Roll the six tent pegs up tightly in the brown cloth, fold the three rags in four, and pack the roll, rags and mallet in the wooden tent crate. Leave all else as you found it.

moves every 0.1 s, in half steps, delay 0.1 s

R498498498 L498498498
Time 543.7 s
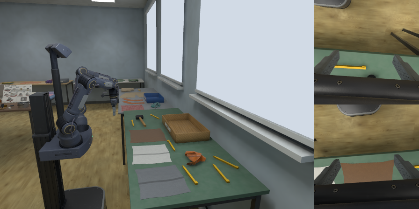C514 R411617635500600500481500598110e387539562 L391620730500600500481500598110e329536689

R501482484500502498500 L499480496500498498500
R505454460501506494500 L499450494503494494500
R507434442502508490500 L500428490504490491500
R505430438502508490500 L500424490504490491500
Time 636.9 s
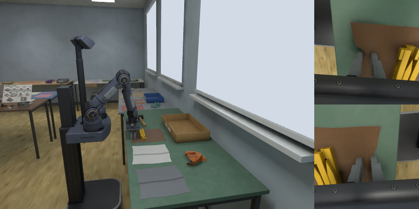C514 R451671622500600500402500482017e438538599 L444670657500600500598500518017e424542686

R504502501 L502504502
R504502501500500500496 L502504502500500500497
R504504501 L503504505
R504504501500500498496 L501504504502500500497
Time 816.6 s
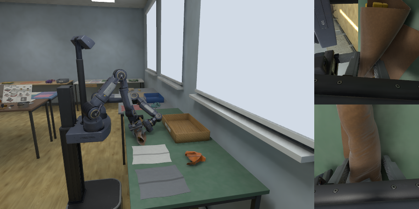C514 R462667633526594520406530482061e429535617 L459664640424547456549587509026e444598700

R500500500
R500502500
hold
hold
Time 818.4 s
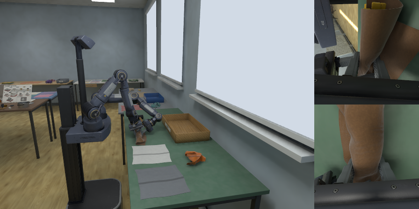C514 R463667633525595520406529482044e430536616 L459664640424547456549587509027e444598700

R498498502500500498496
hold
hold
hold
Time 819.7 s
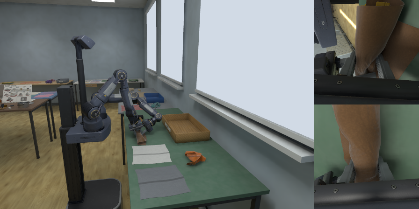C514 R462667633526595520406529483039e429535617 L459664640424547455549587509040e444598701

R498498500
hold
hold
R498500500500500500496
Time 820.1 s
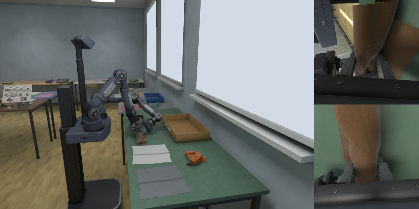C514 R462667633526595520406529483038e430535616 L459664640424547455549587509040e444598701

hold
hold
hold
L508490501
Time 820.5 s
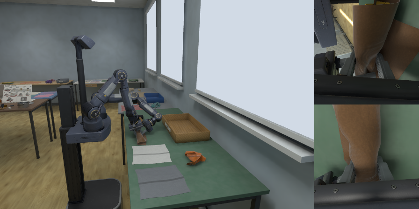C514 R462667633525595520406529483038e430535616 L459664640424547455549587509040e444598701

L520482504500500500512
L526478505
L527480507500500500520
L523484510502500498500
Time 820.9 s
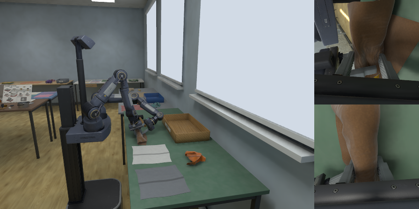C514 R462667633525595520406529482035e430535616 L463660641424547455549587509056e444598699

R498498500500500500496 L513490517501500494500
L506496525502500490500
L500500535502500488500
L494500535503502486500
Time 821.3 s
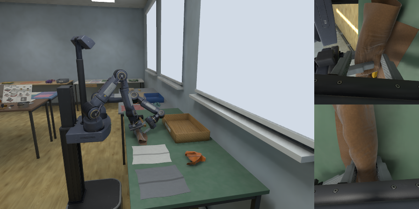C514 R462667633525595520406529483031e430535616 L466659645426551456553584510060e444597699

R498500500500500498496 L492496531503500482500
L493492527504500478500
R498500502500500500496 L491488527505500474500
L491488527505500470500
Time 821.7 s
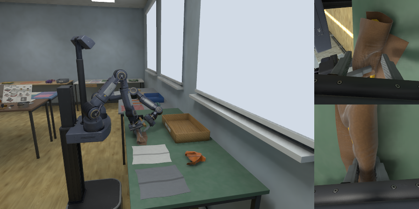C514 R462667633526595520406529483027e429535617 L465658652434562458564576512060e442587708

L492488523505500472500
L493492515505500485500
hold
hold
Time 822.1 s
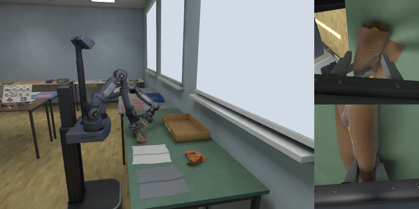C514 R462667633526595520406529483027e430536617 L464656656445573460575565514060e438575715

hold
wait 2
L498498498
hold
hold
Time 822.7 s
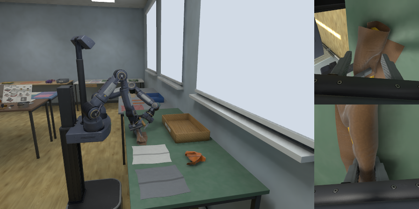C514 R462667633526595520406529483027e430536617 L464656656444573460575565514060e438575715

hold
L508496501500500488466
L518494503502500476460
L522506504505500474460
L520522502504500478460
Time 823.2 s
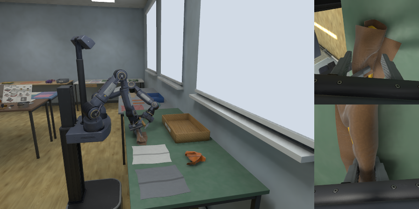C514 R462667633526595520406529483027e430535616 L466656656450577460580559515055e437572716

L518532501503500482460
L516532503503500484500
L508534501503500486500
L498532500502500490500
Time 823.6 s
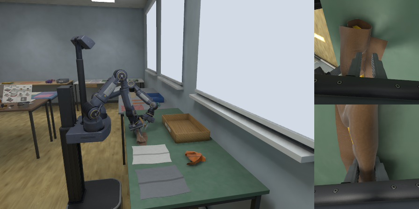C514 R463667633526595520406529483027e430536617 L470662657461584463587547516015e437572716

L494522499
hold
hold
hold
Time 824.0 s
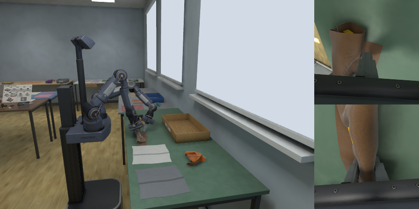C514 R462667633526595520406529483027e430536617 L470666657465586463589543516000e437573716

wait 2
L498500500
L498502500
L498504500
L498504500
L498504500
L498504500
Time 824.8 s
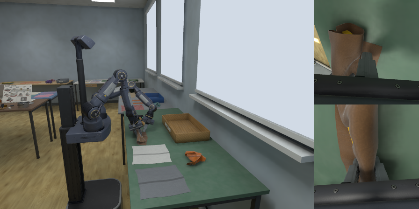C514 R462667633526595520406529483027e430536617 L470667657465586463589543516000e437573716

L498504500
L498504500
L498504500
L498504500
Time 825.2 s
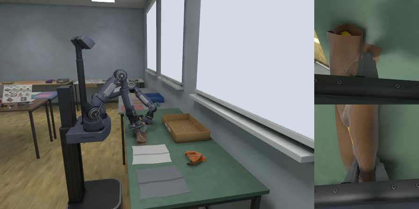C514 R462667633526595520406529483027e430536617 L470669657465586463589543516000e437574716

hold
L498498500
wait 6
L498502498
hold
L498504500
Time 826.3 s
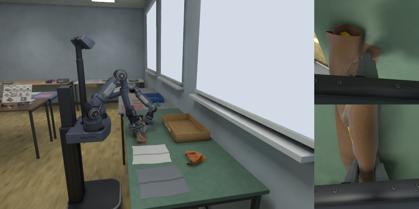C514 R462667633526595520406529483027e430536617 L470669656465586463589543516000e437574716

hold
L498502500
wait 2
R494500499497500514500
R494500499495500526500
R499496496495500530500
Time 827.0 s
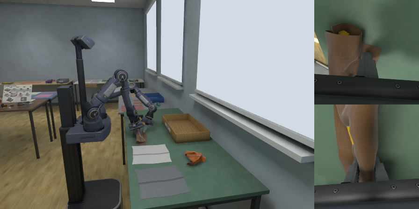C514 R462667633520596518404523482027e432536611 L470669657465586463589543516000e437574716

R499494496495500530500
R494494499496500532506
R492494501496500534500
R494494501494500533500
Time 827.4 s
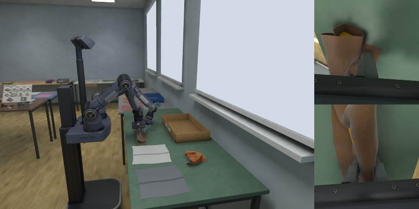C514 R462667633497599514402500482027e443544584 L470669656465586463589543516000e437574716

R494494501494500531500
R494494501494500531500
R494494499495500530500
R494496499496500520500
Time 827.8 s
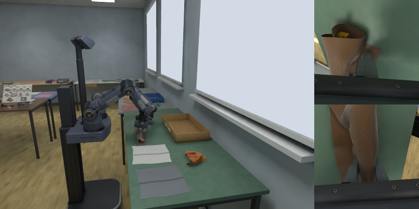C514 R461666633474596510404476482027e449552579 L470669656465586463589543516000e437574716

hold
hold
hold
R498498500500500502500
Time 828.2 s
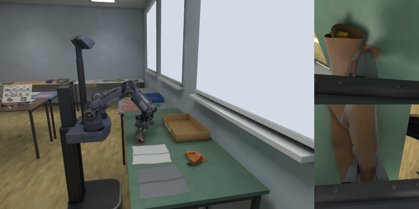C514 R461665633469595509406471483027e451555579 L470669656465586463589543516000e437574716

R498498500500498512500
R498498500498498522500
R496498499495500528500
R494496501495500528500
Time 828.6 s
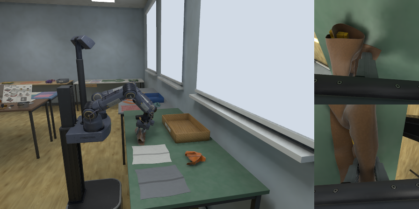C514 R461665633459591508410461483027e452558579 L470669656465586463589543516000e437574716

R494498499495500528500
R496498499495500530500
R496498499495500530500
R494498499495498530500
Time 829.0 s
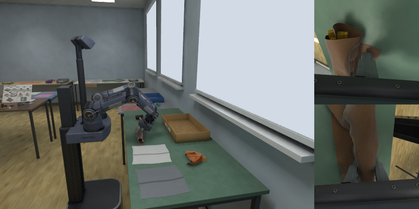C514 R460665633441580504420442485027e457567582 L470669656465586463589543516000e437574716

R494498499495498530500
R494498499495500530500
R494498499495500530500
R494498499495498528500
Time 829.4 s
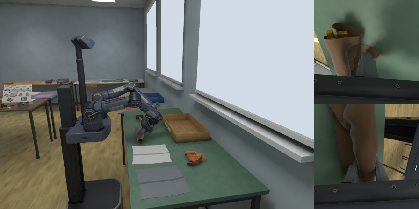C514 R460664633425567502434426488027e460577586 L470669656465586463589543516000e437574716

R494498499495498530500
R494498497495498528500
R494498497497498518500
R496498499499500508500
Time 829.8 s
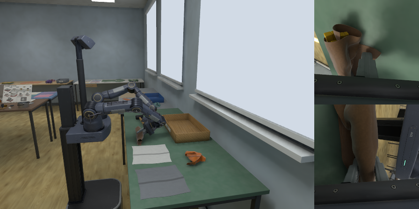C514 R460664633414551499450414490027e462587591 L470669656465586463589543516000e437574716

hold
R496500497
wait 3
R496500497
R497500493500498500500
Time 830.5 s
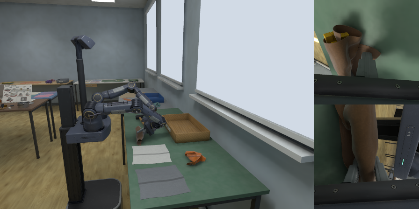C514 R460664633413549500451413491027e462589591 L470669656465586463589543516000e437574716

R500500488
R503500486
R501500486
R501500486
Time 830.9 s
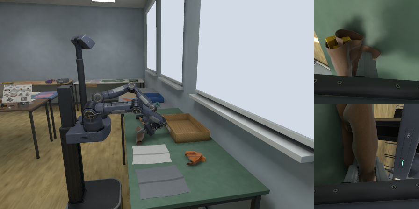C514 R460664631413549499451413491027e462589591 L470669656465586463589543516000e437574716

R501500484
R503500486
R503500486
R501500486
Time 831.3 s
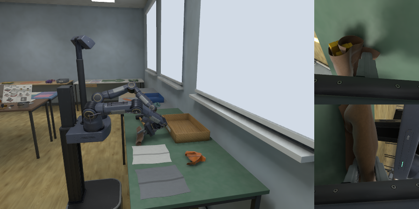C514 R461664629413549500451413491027e462589590 L470669656465586463589543516000e437574716

R500500488
hold
hold
hold
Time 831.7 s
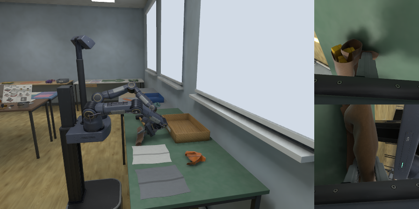C514 R462664628413549499451413491027e462589589 L470669656465586463589543516000e437574716

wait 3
R496500497498496498500 L503488505502498500500
L509472506
L512456500503500496500
L507450495503500492515
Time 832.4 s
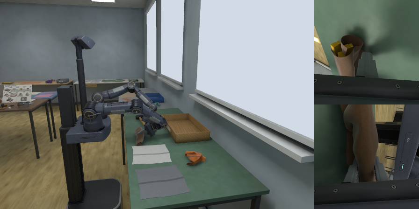C514 R462664627413549498451413490027e462589589 L471666657465586463588543517000e437573716

R498496500 L494444489503500486500
L478444486504500478535
R496496499 L465456481505500472500
R496496499 L459474480506500469540
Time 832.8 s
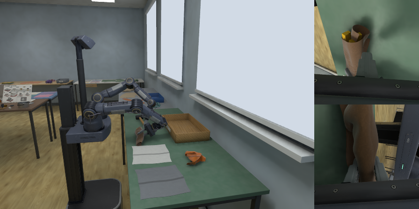C514 R462664627413550498451413490027e462589589 L470655655474590465592534518000e432562716

R498496500 L465488481506500467540
R498496500 L472494485506500465539
R498496500 L476498487506500465500
L478500488508500467515
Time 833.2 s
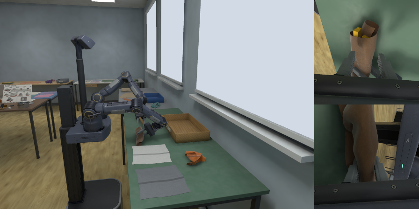C514 R461663627413550497451414490027e462588589 L463652651497595470598509519053e424547714

R498496500 L479502482508500467500
R496496499 L482504476506500467500
R496496499 L487504471506500469500
L492504466505500472500
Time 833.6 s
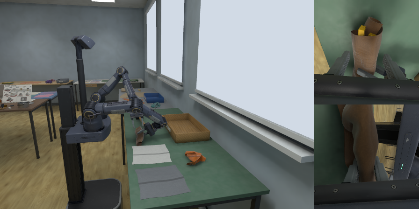C514 R461663627413550497451414490027e462588589 L459653647520595475597484519068e417535700

R498496500 L495504462505500474500
L497504461505500474500
L501500462504500476500
L504498466504500480500
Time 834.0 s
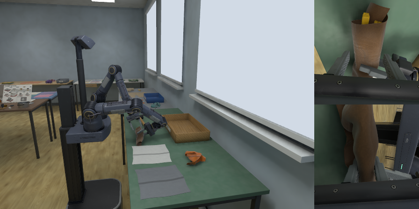C514 R461663627413550498451414490027e462588589 L458654640538590477592466518068e406530666

R498498502 L504498476502500488500
L502500488
hold
hold
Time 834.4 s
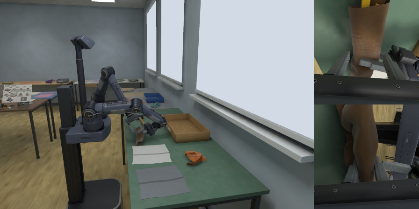C514 R461663627413550498451414490027e462588589 L459654634546586479588457517068e398533650

hold
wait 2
L497498504
hold
hold
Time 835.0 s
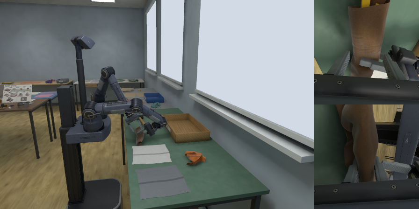C514 R461663627413550498451414490027e462587589 L459654634546586479589457517068e398533650

hold
L498502500500500498505
L500504500500500498511
L500506500
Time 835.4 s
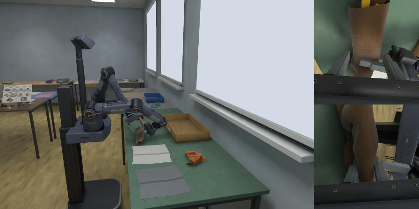C514 R461663627413550498451414490027e462587589 L459654634547586479588456517068e398533649

L500506500500502500500
hold
hold
hold
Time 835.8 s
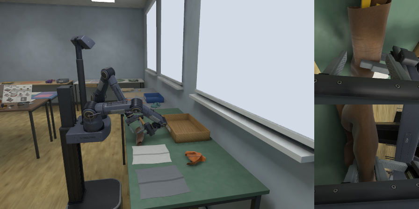C514 R461663627413550498451414490027e462588589 L460655634546586479588456516079e399534648

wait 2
L500500502
L502504502
L504508503
L504510503
L504510503
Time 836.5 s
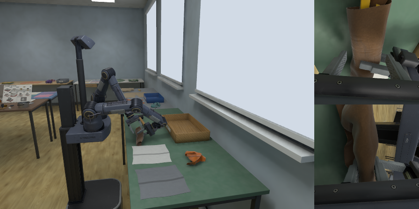C514 R461663627413550498451414490027e462588589 L460657634546586479588456516079e399535647

L502510502e506512487
L502508500
L502508500
L504510503
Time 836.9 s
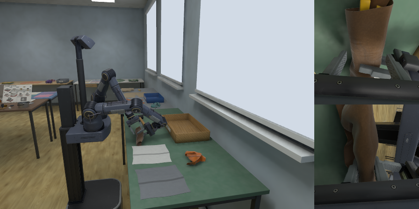C514 R461663627413550498451414490027e462587589 L461659634546586479588456516079e401537645

L504510503
L504508503
L502508502
L502508502
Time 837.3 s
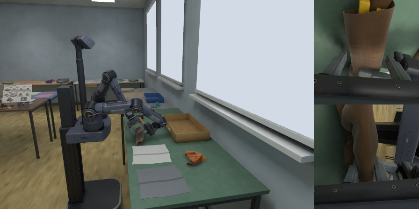C514 R461663627413550498451414490027e462587589 L463661635546586479588456516079e402539644

L504508501
L504510503
L502508502
hold
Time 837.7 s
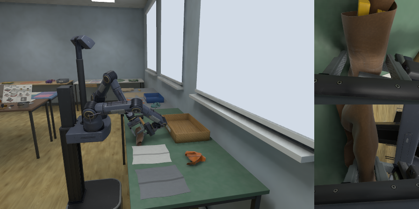C514 R461663627413550498451414490027e462587589 L464664635546586479588456516079e404541643

hold
hold
L498498502500500500496
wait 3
L498498500500500500496
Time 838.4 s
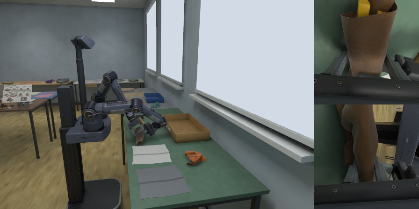C514 R461663627413550498451414490027e462587589 L464664635546586479588456516075e404542643

hold
L498500502500500500496
hold
L498498502500500500496
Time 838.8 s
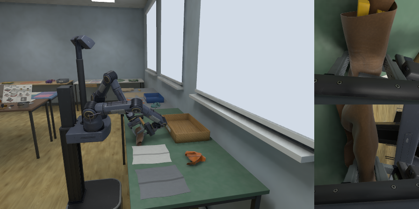C514 R461663627413550498451414490027e462587589 L464664635546586479589457516067e404542643

hold
L498498502498500500496
hold
L498500502500500500496
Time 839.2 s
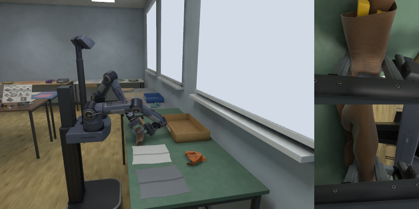C514 R461663627413550498451414490027e462587589 L464664635546586478589457517060e405542643

hold
L498498500500500500496
hold
L498498502500500500496
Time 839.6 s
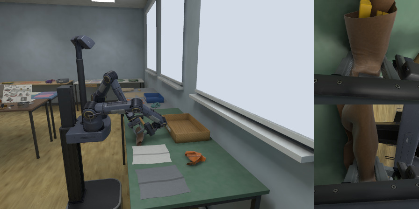C514 R461663627413550498451414490027e462587589 L464664635546586478589457517052e405542643

hold
L498498502500500498496
hold
L498498500500498500496
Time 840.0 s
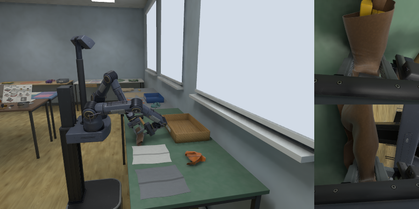C514 R461663627413550498451414490027e462587589 L464664635546586479589457516046e404542643

hold
L500498502500500500496
hold
hold
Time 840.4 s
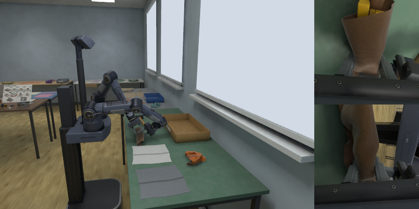C514 R461663627413550498451414490027e462587589 L464664635546586479589457517045e404542643

hold
R496496501500500500490
R494494501500502500513
R494494501
R494494501
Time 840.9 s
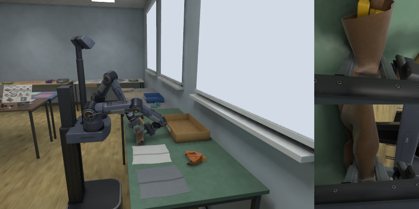C514 R461662627413550498450414491027e462587588 L464664635546586479589457516045e405541643

hold
R496496501 L500500502498498498506
hold
L498498500500500500500
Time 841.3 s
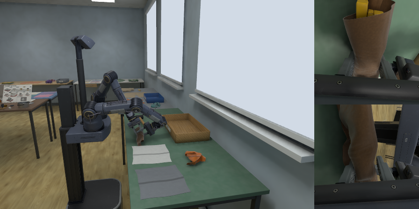C514 R461662627413550498450414491040e462586588 L464664635546586479589457517044e404542643

hold
hold
hold
hold
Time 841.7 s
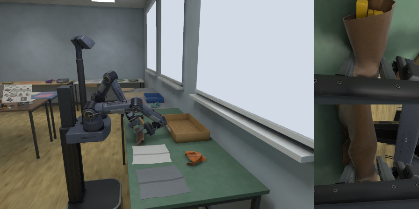C514 R461662627413550498451414491040e462586588 L464664635546586479589457517044e405542643

R509490504500502500500
R523482506500502500503
R531478508
R531480508500500500510
